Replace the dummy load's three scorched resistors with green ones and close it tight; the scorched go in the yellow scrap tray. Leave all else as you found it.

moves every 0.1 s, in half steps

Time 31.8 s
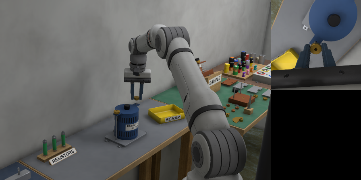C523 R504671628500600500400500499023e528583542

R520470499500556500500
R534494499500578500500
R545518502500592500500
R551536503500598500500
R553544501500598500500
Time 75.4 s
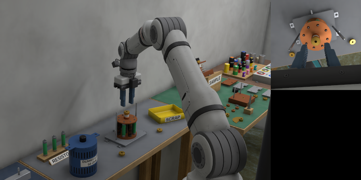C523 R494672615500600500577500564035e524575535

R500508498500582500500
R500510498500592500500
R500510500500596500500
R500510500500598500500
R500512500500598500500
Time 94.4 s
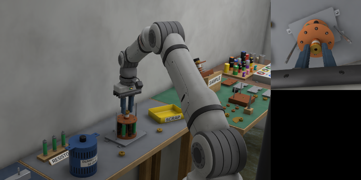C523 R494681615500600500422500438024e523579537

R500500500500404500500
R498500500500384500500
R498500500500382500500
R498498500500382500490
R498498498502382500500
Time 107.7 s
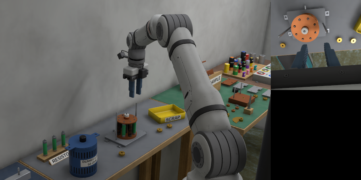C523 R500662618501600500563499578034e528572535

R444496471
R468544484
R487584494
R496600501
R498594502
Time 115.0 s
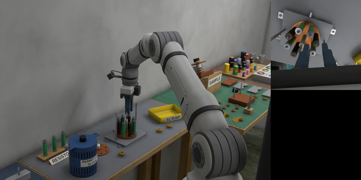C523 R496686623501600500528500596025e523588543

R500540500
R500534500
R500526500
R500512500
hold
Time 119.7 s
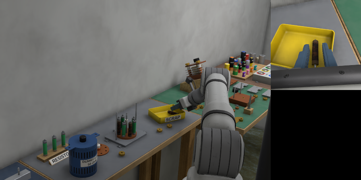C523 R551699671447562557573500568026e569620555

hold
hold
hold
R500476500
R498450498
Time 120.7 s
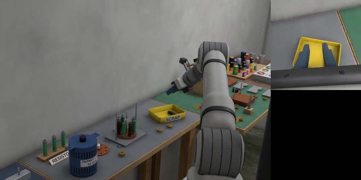C523 R542675664450569552572500569026e562594550

R404478434486496488500
R400496431486496488500
R400502429486496488500
R402504428488498487500
R402502428488498487500
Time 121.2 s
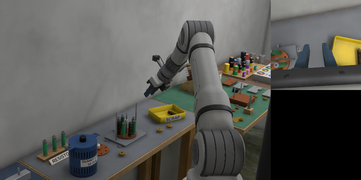C523 R515673645458580542570500571026e546577541

R400502429486496488500
R400504429486496486500
R402504428488498485500
R402502428488498487500
R402502428486496488500
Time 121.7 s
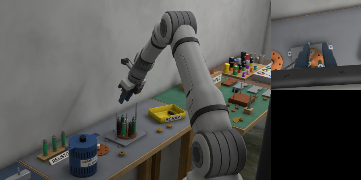C523 R487673626467589531568499573026e529569533

R402502428486496488500
R400500431488498487500
R400500429488498487500
R402502428488498487500
R402504430488496487500
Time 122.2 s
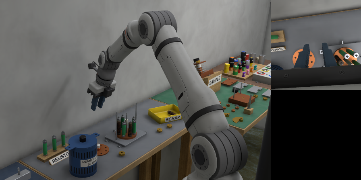C523 R460674606478596520566500575026e513569526

R402504430488496487500
R404508430488498487500
R408520434488498487500
R417532440488498487500
R446540461493498491500
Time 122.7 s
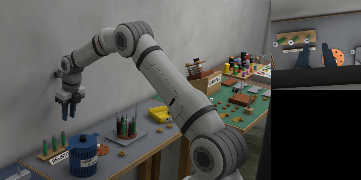C523 R434678588490599509564500577026e496578521

R475540481496498497500
R493524495
hold
R500500500500500500500
hold
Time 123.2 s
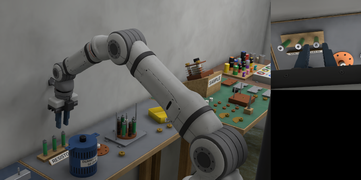C523 R431684586492599507564500577026e492582521

R502502500
R502512498
R503526496
R501536496
R502538498
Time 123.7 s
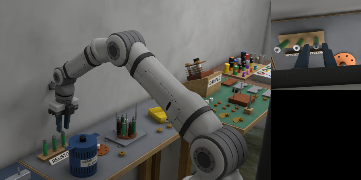C523 R431689585492599506564500577026e492584522

R500532500
R500524500
R500512500
hold
hold
R500500500500500500482
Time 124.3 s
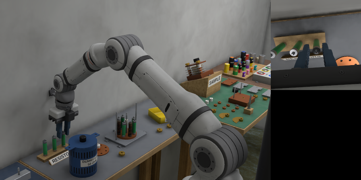C523 R431695585492599507564500577026e491587523

R500500500
hold
hold
hold
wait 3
R500482500
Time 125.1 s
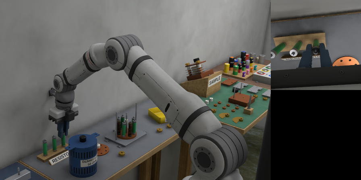C523 R431695585492599506564500577014e491587523

R502462500
R504440501500498500500
R511426505500496500500
R535426522500492500500
R566434538500488500500
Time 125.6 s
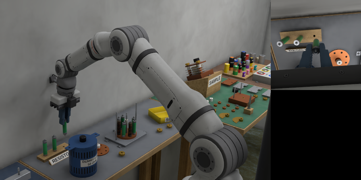C523 R433681586492599507562500578014e495579521

R585442549500488500500
R592446554500488500500
R594448554500486498500
R594450556500486498500
R592448556500486500500
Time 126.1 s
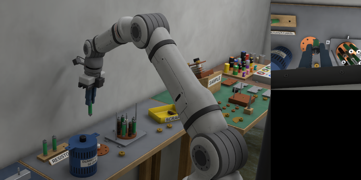C523 R459664602491599505551500586014e510570525

R592448554500488500500
R592448554500488500500
R592450554500486498500
R590452555500486498500
R581458550500488500500
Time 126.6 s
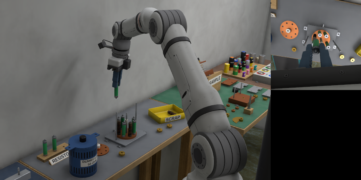C523 R482652615491599504540500592014e523569530

R566482538500490500500
R548512528502492500500
R527556519502494500500
R511592509500494500500
R504612503500494500500
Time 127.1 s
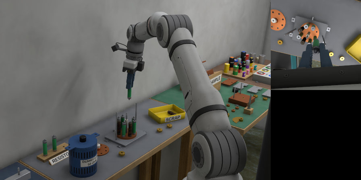C523 R496656623490599503532500595014e528574536

R502616500500496500500
R500610500500496500500
R498598500500496500500
R500572500
R500546500
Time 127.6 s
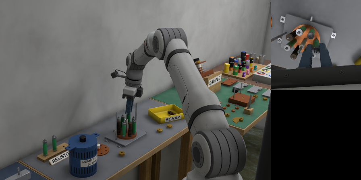C523 R496686623490599502528501596014e526585542

R500522500502500500500
hold
hold
hold
R502506500
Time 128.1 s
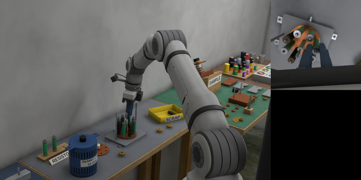C523 R496689623490599503528500596014e526586543

R502514500
R502516500
R502514500
hold
hold
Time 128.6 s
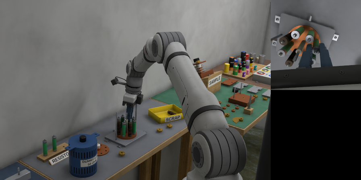C523 R496693623490599503528500596014e526588544

hold
R500500500500500500510
hold
hold
hold
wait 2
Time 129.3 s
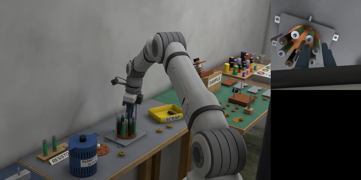C523 R496693623490599503528500596024e526588544

R500486500
R500460500
R502428500
R502400498
R499388496500504498500
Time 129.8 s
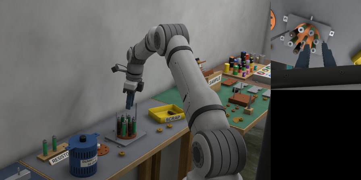C523 R496675623490599503529500596024e527581540

R495392493500512498500
R486418484497530496500
R476450471495554495500
R466472460495572493500
R464480454493580491500
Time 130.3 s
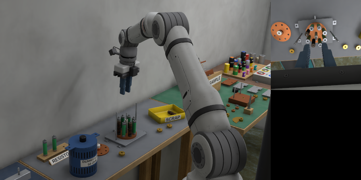C523 R490659616497600503568500574024e525571532

R468500460493570493500
R478534473496548497500
R488570485496528499500
R495602495
R498614498
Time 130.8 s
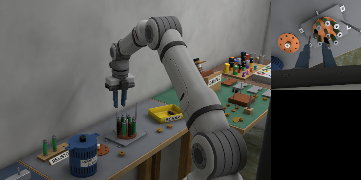C523 R486672611500600500588500548024e520574533

R500606500500500500500
R500584500
R500558500
R500532500500500500483
R500512500
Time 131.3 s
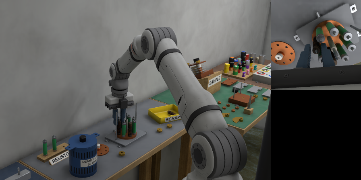C523 R486693611500600499588500548017e517584538

hold
hold
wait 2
R502480500
R502456500
R500426498
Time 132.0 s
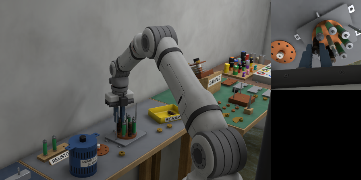C523 R486688611500600500588500548014e518581537

R500402498
R502384500
R504378503502500502500
R509378509504498503500
R516386516506498503500
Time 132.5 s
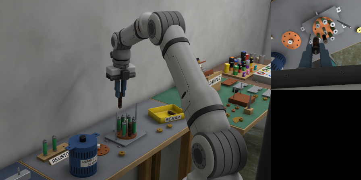C523 R486661611499600501588500548014e522568529

R532420530511496507500
R544462545517494510500
R558510559522492513500
R568542570526492517500
R575558575529492518500
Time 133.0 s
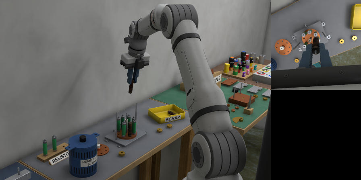C523 R498650623490598516585500553014e532564529

R575560579531490520500
R575560577531490522500
R577560577531490522500
R577558577531490520500
R575558577529490522500
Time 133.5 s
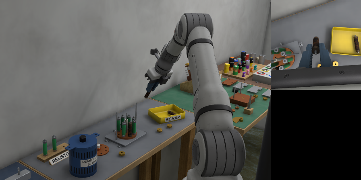C523 R521667645467585542579500561014e546573539

R575558577527490523500
R577558577529492522500
R570558569527492523500
R558558559523492521500
R535552538514496514500
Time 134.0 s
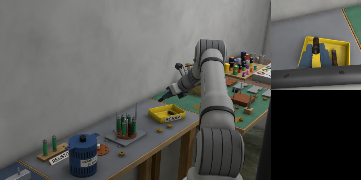C523 R540683664448565556574500568014e562598551

R514544516507498505500
R503524504
hold
hold
hold
hold
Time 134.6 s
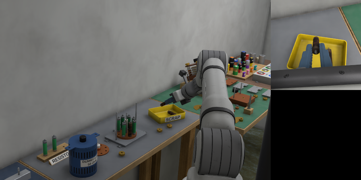C523 R542689666447562557573500568014e564605553

R498500500
R498500500
R498502500
hold
hold
hold
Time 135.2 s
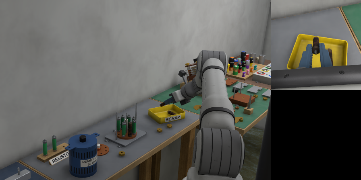C523 R542690666446562557573500568014e564605553

R500522500
R500542500
R500548500
R500538500500500502512
R500520500
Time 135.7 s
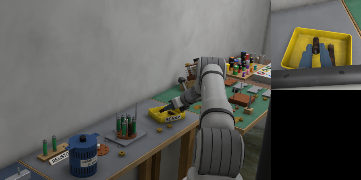C523 R542699666446562557573500568017e564612555

hold
R500500500
hold
hold
hold
hold
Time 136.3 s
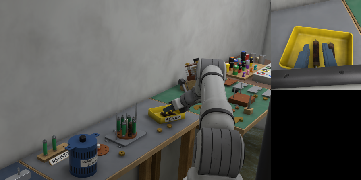C523 R542700666446562557573500568026e564613555

R502498500
hold
hold
hold
R500476498500500498500
R497448496
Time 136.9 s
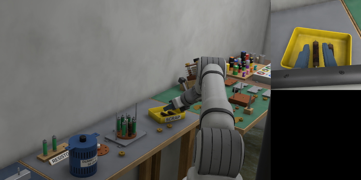C523 R542696666446562557573500568026e564611554

R491418491497500496500
R477404481493498493500
R455406466489498489500
R435424448486498488500
R417452436486496488500
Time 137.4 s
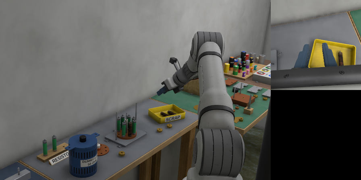C523 R530674657451571551572500569026e557588547

R406478428486496488500
R401496424486496488500
R401502424488496487500
R403504426488498487500
R403504424486498488500
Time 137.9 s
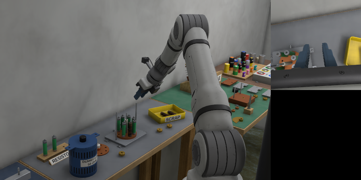C523 R503673637459581541570500571026e541572538

R401502424486496488500
R401502426488496487500
R403502426488496487500
R403502424486498488500
R403502424486498488500
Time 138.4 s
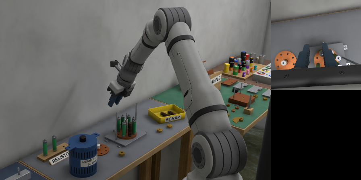C523 R476673616468590530568500573026e525566529

R403502424488498485500
R403502426488498485500
R403502426488496487500
R403502426486496488500
R403502424486498488500
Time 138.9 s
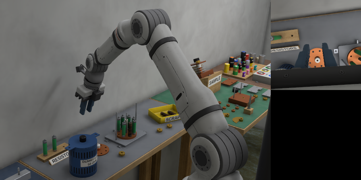C523 R452674598478596519566500575026e509567521

R403504424488498487500
R405508426488498487500
R410520431488498487500
R419532438490496487500
R446542459493496491500
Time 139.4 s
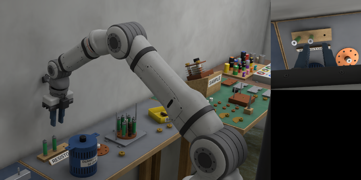C523 R427678579490599509564499577026e492576516

R475542479496498497500
R495526493
hold
hold
hold
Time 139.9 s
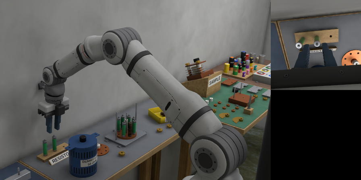C523 R424684576492599507563500577026e489581516

R500500502
hold
R500512500
R502534500
R502548502
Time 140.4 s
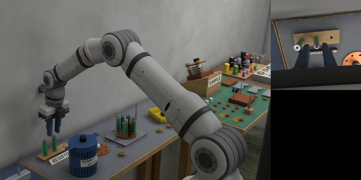C523 R424689576492599507563500577026e488582517

R502546502
R502530500
R500512498
R500502500
hold
R500500500500500500482
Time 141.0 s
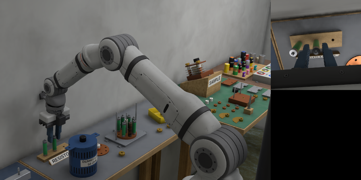C523 R424695576492599507564500577026e487586518

hold
hold
hold
hold
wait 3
R502482500
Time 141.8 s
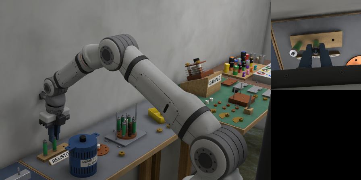C523 R424695576492599507563500577014e487586518

R502460500500502500500
R504430501500504500500
R511414505500506500500
R537420521498510500500
R568444537498514498500
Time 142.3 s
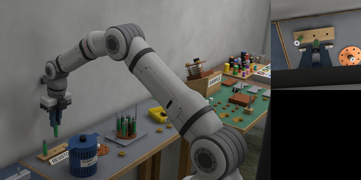C523 R428677578492599507567500574014e492576516

R592476552500516500500
R603502559500518500500
R607514560500518500500
R607516562500516498500
R609516560500516498500
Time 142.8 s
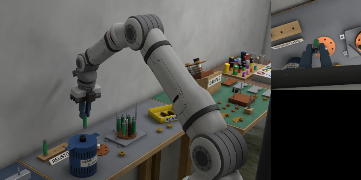C523 R452676592493599508577501564014e506571523

R609516560502516500500
R607518560502516500500
R600518557500516500500
R579526546500514498500
R555532533500510498500
